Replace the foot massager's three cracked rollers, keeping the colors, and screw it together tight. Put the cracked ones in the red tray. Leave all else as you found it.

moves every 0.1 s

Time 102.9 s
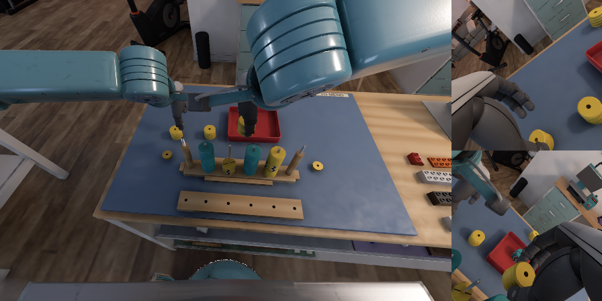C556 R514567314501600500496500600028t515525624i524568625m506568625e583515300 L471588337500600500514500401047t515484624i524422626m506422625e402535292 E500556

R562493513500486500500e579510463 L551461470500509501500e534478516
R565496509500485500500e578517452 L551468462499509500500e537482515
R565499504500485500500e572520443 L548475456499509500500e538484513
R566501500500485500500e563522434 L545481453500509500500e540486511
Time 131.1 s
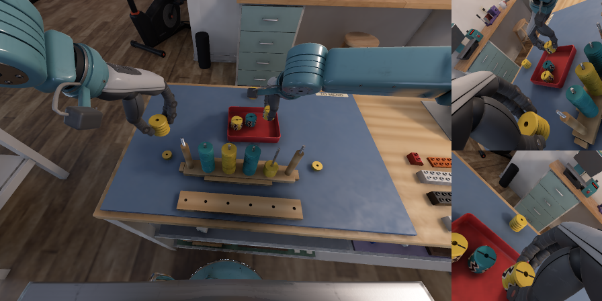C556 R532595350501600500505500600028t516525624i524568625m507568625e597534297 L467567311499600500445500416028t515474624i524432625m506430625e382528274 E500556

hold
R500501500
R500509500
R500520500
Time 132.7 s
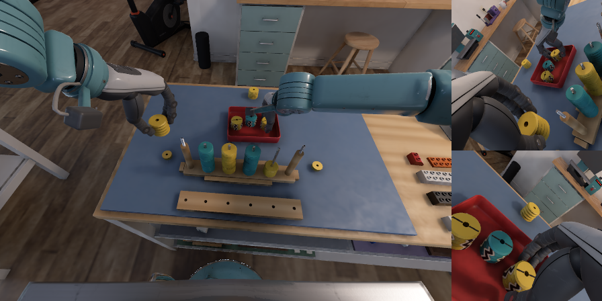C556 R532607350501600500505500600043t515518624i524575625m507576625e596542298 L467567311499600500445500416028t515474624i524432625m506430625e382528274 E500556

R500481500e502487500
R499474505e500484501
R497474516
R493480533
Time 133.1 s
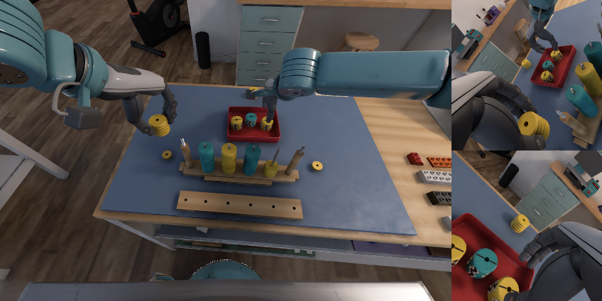C556 R531597355501600500505500600046t515516624i524578625m507578625e596536298 L467567311499600500445500416028t515474624i524432625m506430625e382528274 E500556

R489488551
R488496561e459501516
R488501561e453505515
R489504554e451509512
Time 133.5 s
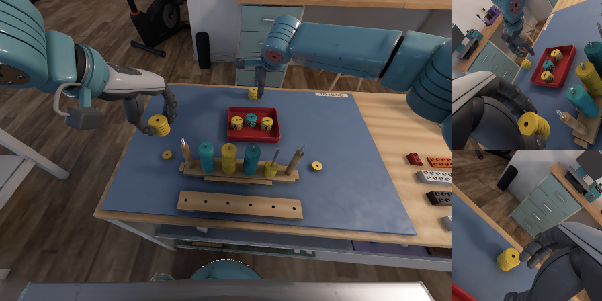C556 R526595376501600499505500600046t515516624i524578625m507578625e580536304 L467567311499600500445500416028t515474624i524432625m506430625e382528274 E500556

R491506542e456510508
R495504529
R498502514
hold
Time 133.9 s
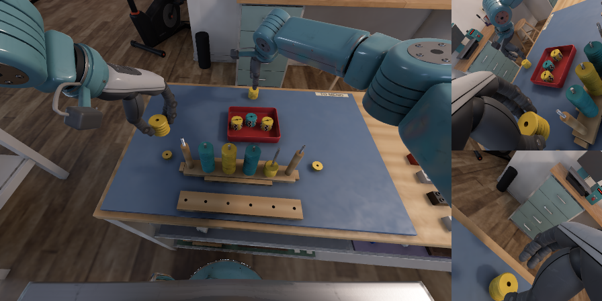C556 R523597389501600500505500600046t515516624i524578625m507578625e565539306 L467567311499600500445500416028t515474624i524432625m506430625e382528274 E500556

R500501501
hold
hold
hold
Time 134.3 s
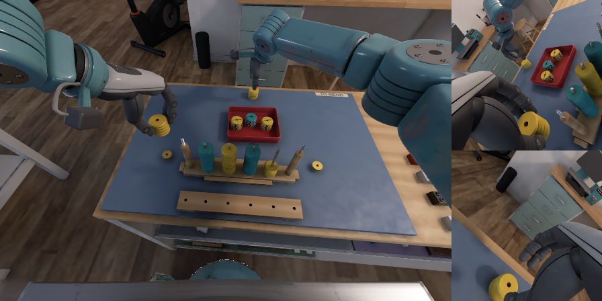C556 R523597389501600500505500600046t515516624i524578625m507578625e565540306 L467567311499600500445500416028t515474624i524432625m506430625e382528274 E500556

R500510500
R500521500t500503500i500497500m500498500 Li498511497
R500526499t500509500i500492500m500492500
R500523500t500504500i500495500m500494500
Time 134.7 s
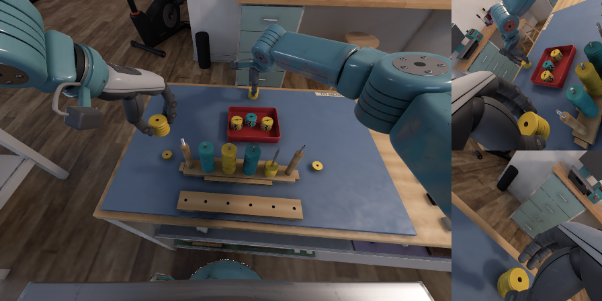C556 R523604389501600500505500600041t515519624i524575625m507576625e564543306 L467567311499600500445500416028t515474624i523432625m506431625e382528274 E500556

R500515500t500506500i499498500m500498500
R500506500t499500500i500498500m500499500
Rt500503500i500495500m500496500
Rt500503500
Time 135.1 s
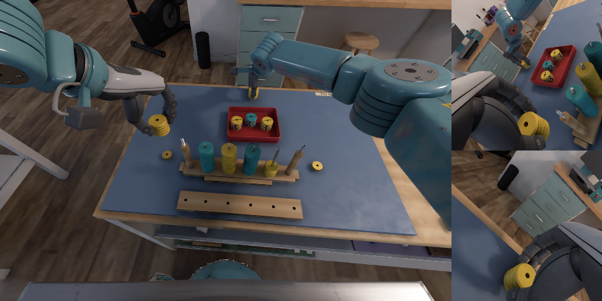C556 R523608389501600500505500600032t515523624i524569625m507571625e563546305 L467567311499600500445500416028t515474624i523432625m506431625e382528274 E500556

Rt500504500i500496500m500495500
Rm500499500
R500499500t501511498i499496499m500496499
R500491499t501518495i499492498m499493497
R500481495t501519495m499491497
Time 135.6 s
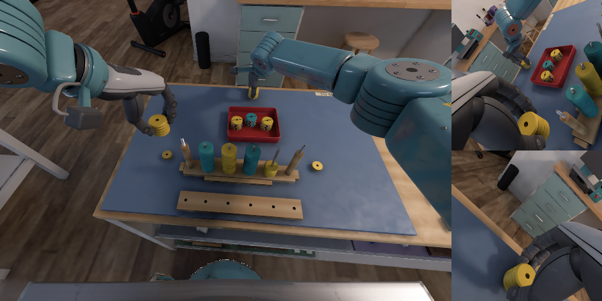C556 R523607389501600500505500600029t515525624i524567625m507570626e564545306 L467567311499600500445500416028t515474624i523432625m506431625e382528274 E500556

R502472481t501519494i499490497m499489496
R503468465t501519495i498489497e542474496
R504468451e546473492
R504470442e543476489
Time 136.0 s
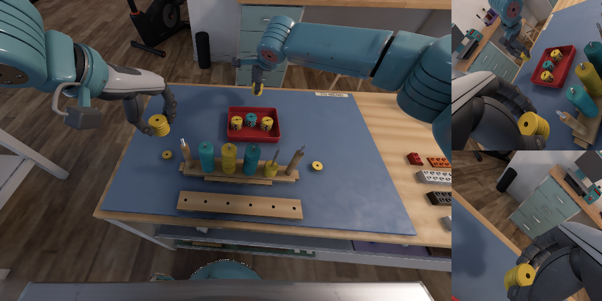C556 R524594376501600501505499600027t515526624i524567625m506569625e579536304 L467567311500600500445500416028t514474624i523432625m506431625e382528274 E500556

R504471438e538478487
R504472437e533481486
R504474437e528483486
R504475436498500500500e524482486
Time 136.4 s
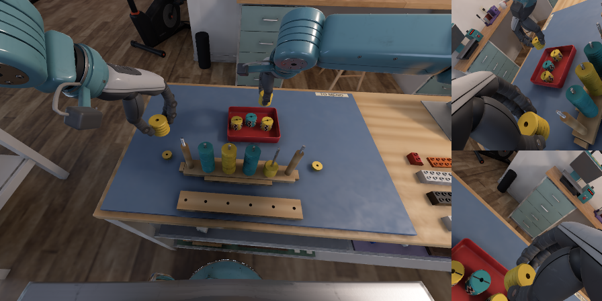C556 R526582350501600502505498600027t515525624i523567625m506569625e594528299 L467567311500600500445500416028t514474624i523432625m506431625e382528274 E500556

R504476436
R504477436
R504478438
R504480442e505481492
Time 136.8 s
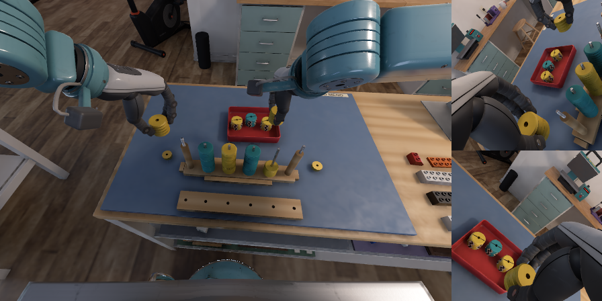C556 R529572323500600501505499600027t515525624i523566625m506569625e601521294 L467567311500600500445500416028t514474624i523432625m506431625e382528274 E500556

R503485454
R502489469
R501495484
hold
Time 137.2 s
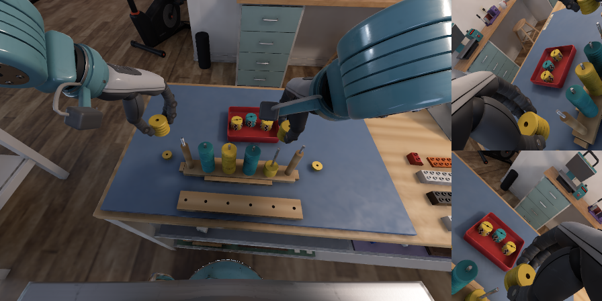C556 R530568309500600501505499600027t515525624i523566625m506569625e602516292 L467567311500600500445500416028t514474624i523432625m506431625e382528274 E500556

hold
hold
hold
R497511498
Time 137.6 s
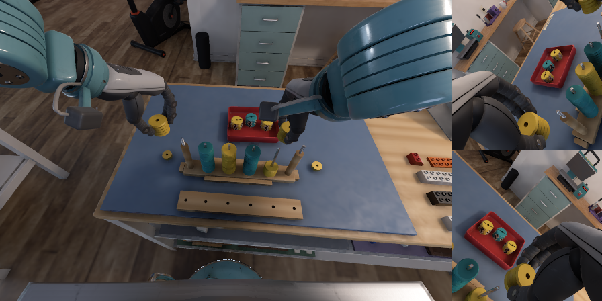C556 R530568309501600500505500600027t515525624i523566625m506569625e601516292 L467567311499600500445500416028t514474624i523432625m506431625e382528274 E500556

R494522497
R496526498
R499526500
R500534500
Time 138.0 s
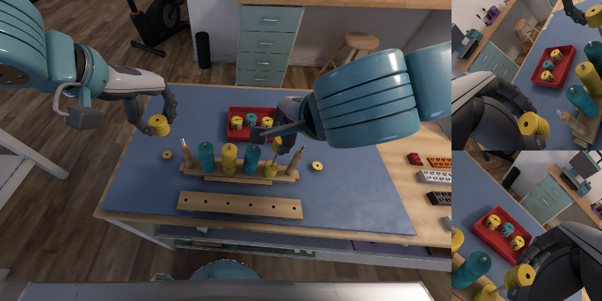C556 R529577308501600500505500600027t515525624i523566625m506569625e599522295 L467567311499600500445500416028t514474624i523432625m506431625e382528274 E500556

R499543500e496526506
R500542499e496524505
R500534499t500515496i499493498m500492497e497521503
R500520500t500505499i500498499m500497499e499513502
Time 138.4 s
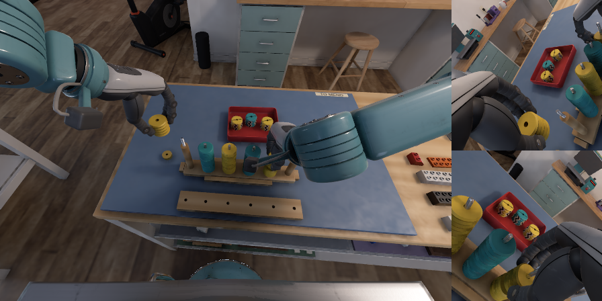C556 R529594308501600500505500600027t515525624i523567625m506569625e598532297 L467567311499600500445500416028t514474624i523432625m506431625e382528274 E500556

R500508500t500499500i500501500m500501500e500503501
Rt500499500i500501500m500501500
Rt500499500i500502500m500502500
Rt500498500i500503500m500502500
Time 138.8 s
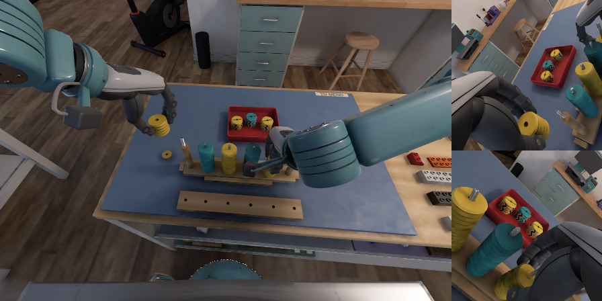C556 R529596308501600500505500600032t515523624i524569625m506571625e597533298 L467567311499600500445500416028t514474624i523432625m506431625e382528274 E500556

Rt500494500i500507500m500506500
Rt500492500i500509500m500508500
Rt500494500i500507500m500505500
hold
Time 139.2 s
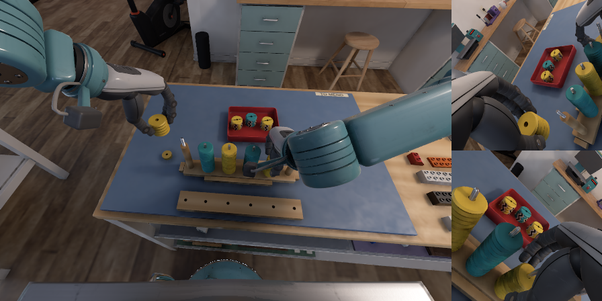C556 R529596308501600500505500600046t515516624i524577625m506578625e597533298 L467567311499600500445500416028t514474624i523432625m506431625e382528274 E500556

R500499500
R500489500m501500500
R500475500 L501500500
R500462501 L509500499500498500500
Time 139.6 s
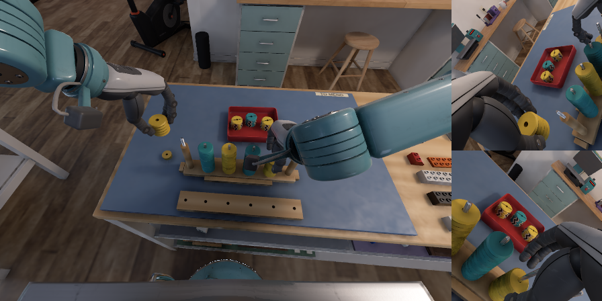C556 R529589308501600500505500600047t515516624i524578625m507578625e598530297 L467567311500600500446500416028t514474624i523432625m506431625e382528274 E500556

R501454501 L520500498500495500500
R507454506500498500500 L536500498500491500500e535489533
R514460513500496500500 L550500497500488500500e553484542
R531468522500491500500 L559500496500486500500
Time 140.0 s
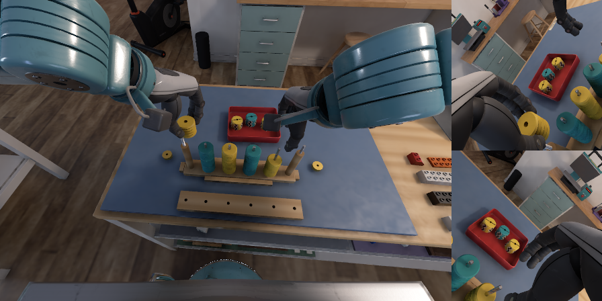C556 R533571312501600500501500600047t515516624i524578625m507578625e604520292 L484567310500600499458499409028t514474624i523432625m506431625e397524287 E500556

R549476528500486500500 L563499496500485500500
R563485521500481500500e561514433 L564500496501485500500
R568494508500479500500e556521423 L565500495501485500500
R566500490500479500500e544524419 L562500494500485499500
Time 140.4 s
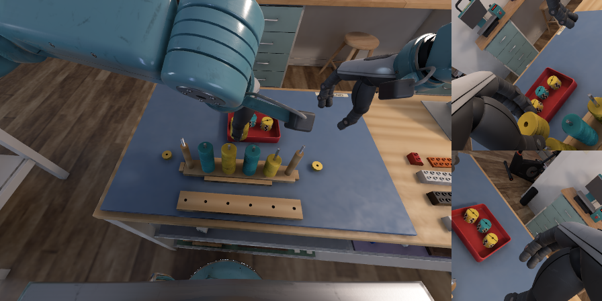C556 R555566319500600500478500597047t515516624i524578625m507578625e628525267 L508567310499600500477499403028t514474624i523432625m506431625e430519300 E500556

R561504476500480500500 L558500495500486499500e570489499
R545504471501485500500 L545500496501489500500e555483492
R529503474501490499500 L532499497501493500500e539487491
R514502484500495499500 L517500499500496499500e520495495
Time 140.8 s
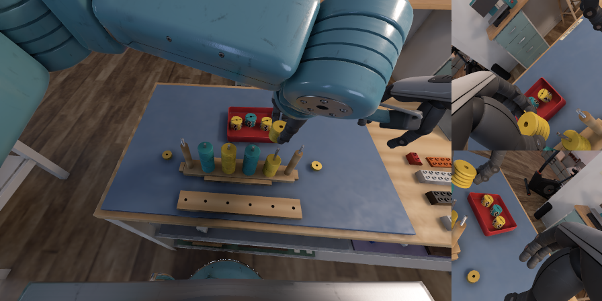C556 R576567309500600501456499590047t515516624i524578625m507578625e637533238 L528567309499600500494500400028t514474624i523432625m506431625e454514300 E500556

L506501500
R501501500
R500500500
hold
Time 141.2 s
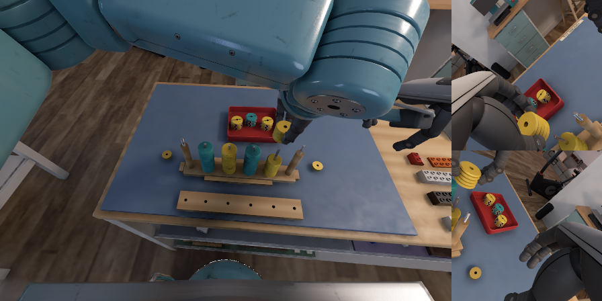C556 R576567308500600501455500589047t515516624i524578625m507578625e638534236 L529567308500600499495499400028t514474624i523432625m506431625e456513299 E500556

hold
L502509500
L503518498
L503522498
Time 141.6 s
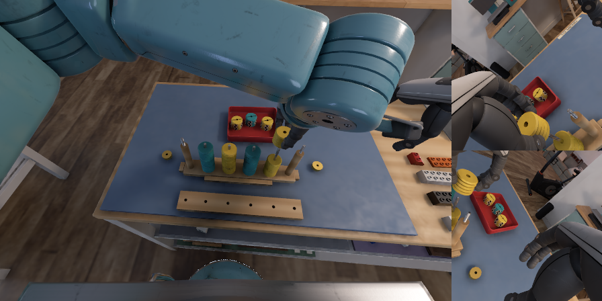C556 R576567308500600500455500589047t515516624i524578625m507578625e638534236 L530572308500600499494499400028t514474624i523432625m506431625e457515299 E500556

L502521499
L500524499e502522504
L500528500e501528505
L500528500e501530504
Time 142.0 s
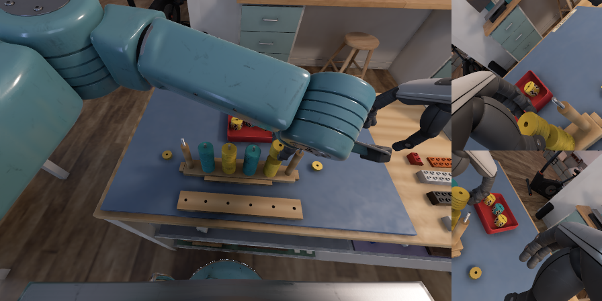C556 R576567308500600500455500589047t515516624i524578625m507578625e638534236 L530583308500600499494499400028t514474624i523432625m506431625e458524301 E500556

L500524500t502486497i499508498m500507498e500528503
L500514500t501495499i500503499m500502499e500518501
L500506500t500501500i500499500m500499500
Lt500501500i500498500m500498500
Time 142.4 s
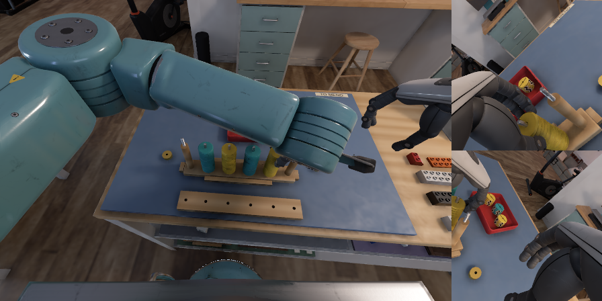C556 R576567308500600500455500589047t515516624i524578625m507578625e638534236 L530588308500600499495500400031t515476624i524431625m506430625e458532301 E500556

L500501500t500501500i500498500m500498500
Lt500502500i500497500m500498500
Lt500506500i500494500m500495500
Lt500508500i500493500m500493500
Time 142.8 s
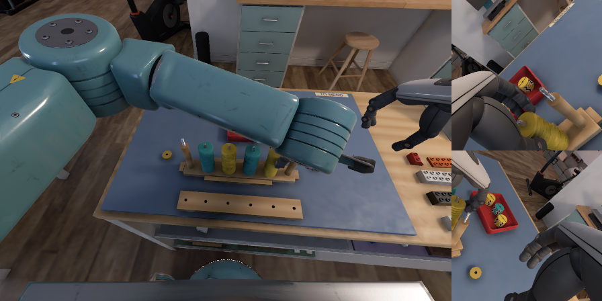C556 R576568308500600500455500589047t515516624i524578625m507578625e638534236 L530588308500600499495499400038t514479624i523427625m506426625e458532301 E500556

Lm500495500
hold
Lt501501500
hold
R500501500 L500501500
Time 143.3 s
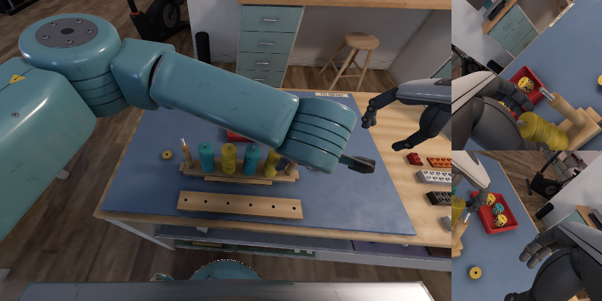C556 R576568308500600500455500589047t515516624i524578625m507578625e638534236 L530588308500600499494499400047t515484624i524423625m506422625e458532301 E500556

Re500496499 Le500497498
hold
Re500490498 Le500494497
Re500488498 Le500494496
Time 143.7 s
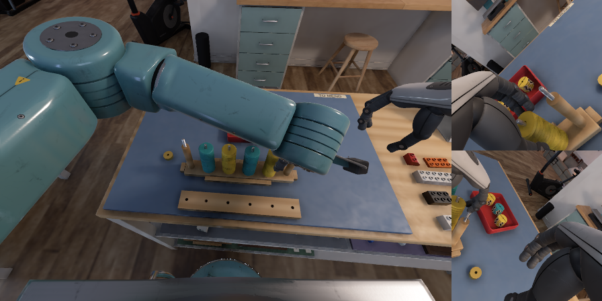C556 R576570309500600500455500589047t515516624i524578625m507578625e638534236 L530591309500600499494499400047t515484624i524423625m506422625e458533302 E500556

Re500486497 Le500492495
Re500486498 Le500493495
Re500485498 Le500492495
Re500483498 Le500491494
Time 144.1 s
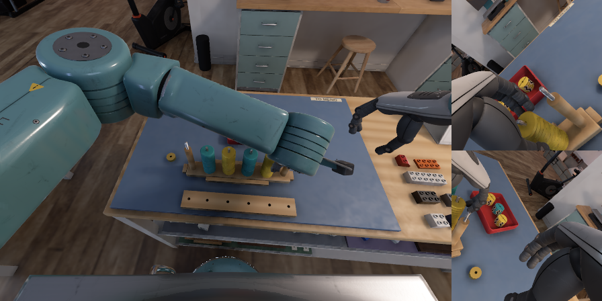C556 R576578312500600500455500589047t515516624i524578625m507578625e637536238 L530598312500600499494499400047t515484624i524423625m506422625e458537303 E500556

R500501500e500482499 L500501500e500490493
Re500481499 Le501489493
Re500481500 Le501489493
Re499481500 Le501490493
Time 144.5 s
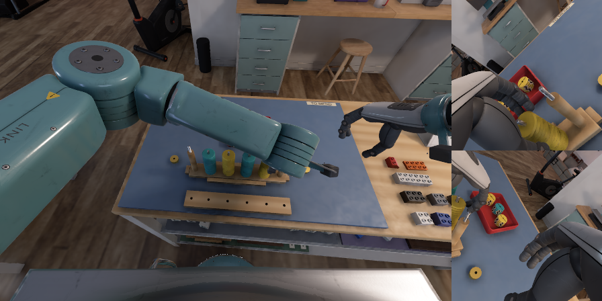C556 R576587315500600500455500589047t515516624i524578625m507578625e637537241 L530608316500600499494499400047t515484624i524423625m506422625e458541303 E500556

Re499481501 Le501490493
Re499481502 Le502490493
Re499481502 Le502490493
Re499481503 Le502490493
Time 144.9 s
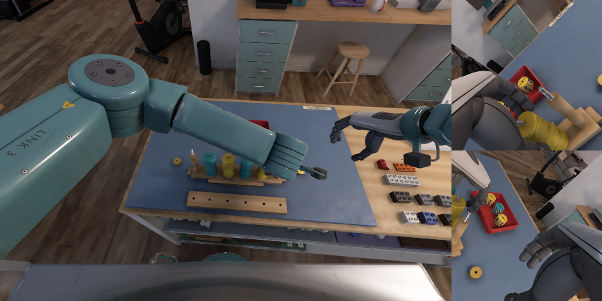C556 R576596319500600500455500589047t515516624i524578625m507578625e637537245 L530616319500600499494499400047t515484624i524423625m506422625e459546303 E500556

Re499481503 L500500500e502491493
Re499482503 Le502491493
Re499483504 Le502491493
Re498483504 Le502491493
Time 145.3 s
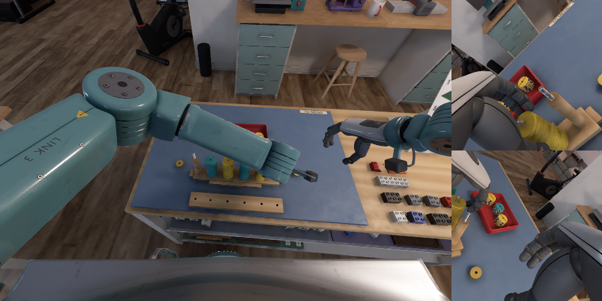C556 R576603321500600500455500589047t515516624i524578625m507578625e636537249 L530624321500600499495499400047t515484624i524423625m506422625e460549303 E500556

Re498483505 Le503491493
Re498484505 Le503491493
R501499500e498484505 L500499500e503491493
Re498484505 Le503491492
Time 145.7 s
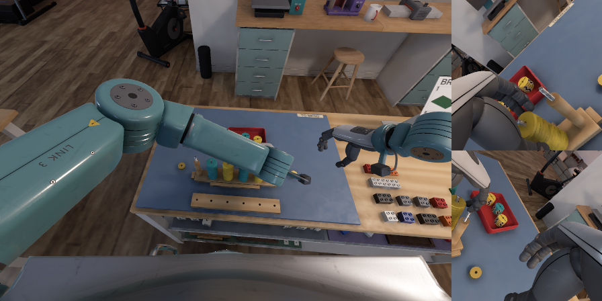C556 R576612323500600500455500589047t515516624i524578625m507578625e635539253 L530633323500600499495499400047t515484624i524423625m506422625e461555302 E500556

R500499500e497483507 Le504491491
Re497486506 Le503492493
Re498490505 L500500500e503494495
Re499493503 Le502496496
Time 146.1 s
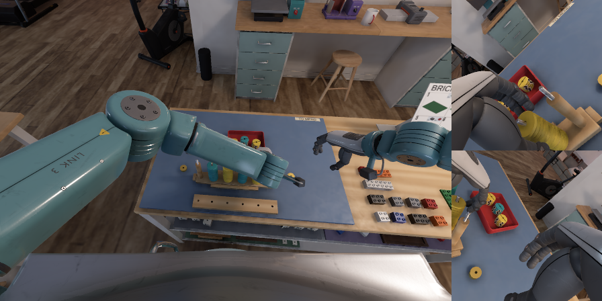C556 R576619325500600500455500589047t515516624i524578625m507578625e634540257 L530640325500600499495499400047t515484624i524423625m506422625e463559300 E500556

hold
Re499496501 L500499500e501497498
R500499500
hold
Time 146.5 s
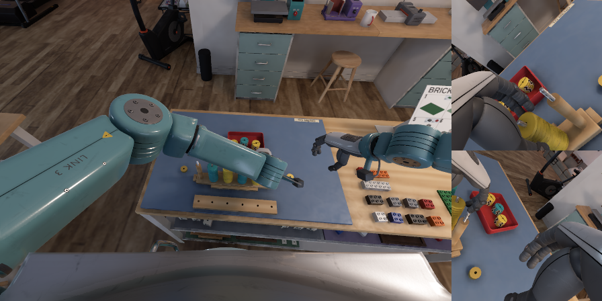C556 R576621325500600500455500589047t515516624i524578625m507578625e634540258 L530642325500600500494500400047t515484624i524423625m506422625e463559300 E500556

hold
hold
L500487500t500501500i500499500m501499500e495498502
L500475499t500505500i500494500m501495500e489497504
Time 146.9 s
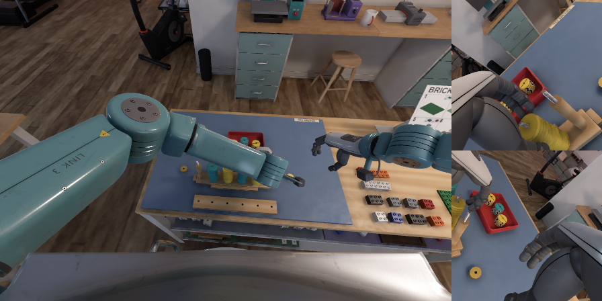C556 R576621325500600500455500589047t515516624i524578625m507578625e634541258 L530638325500600500495500400048t515485624i524422625m506422625e462559300 E500556

L499469499e486498505
L496470497e484503504
L487478488t500502500e478510502
R498500499t501497500i500503500m500503500 L476489477e471517499
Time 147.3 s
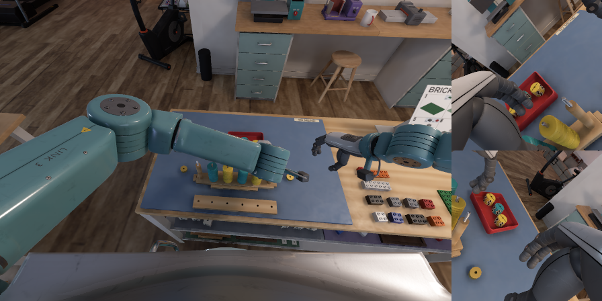C556 R576621325500600500455500589047t515516624i524578625m507578625e634540258 L526628321500600500494500400057t515489624i524417625m507417625e455560302 E500556

R489504493500504500500t501495500i500506500m500505500 L463502468t500501500
R477510485499509499500i500505500 L453513465
R463519476499515499500 L448522467
R452526470500520500500t500498500 L446528472e457513492
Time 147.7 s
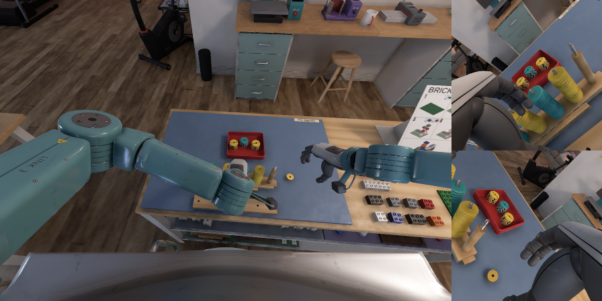C556 R565627317501600499470502595056t515511624i524583625m507583625e632545263 L507634307500600500494500400057t515490624i524417625m507417625e438568300 E500556

R448532468501522501500 L445532480e456510490
R449538469501521501500 L446535488e456508488
R455545472501519500500 L449536496500500500500e458505486
R464549477500515500500 L454535502e463503486
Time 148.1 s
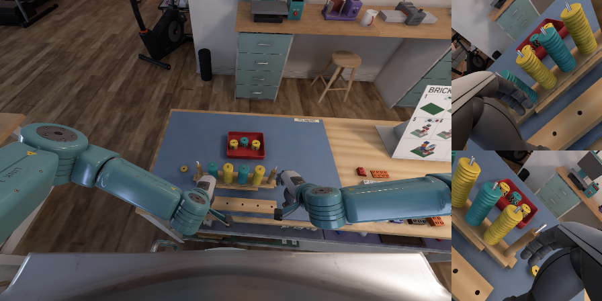C556 R544644304500600500499500600057t515510624i524583625m507583625e616566278 L485649303500600500494500400058t515490624i524417625m507417625e420571294 E500556

R478544485500510500500 L465529506e474502489
R490534493 L478521506
R498518498 L490511505
R500506499500500500500
